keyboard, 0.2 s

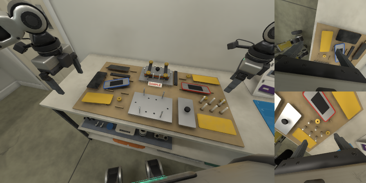R 406 317 314, 0 100 0, 68 0 73, 89. L -263 284 298, 0 100 0, 23 0 97, 110. Base. Head -10 50. Camera 476, 0 76 64, 100 0 0

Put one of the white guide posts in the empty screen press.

R> f24 w1 x24
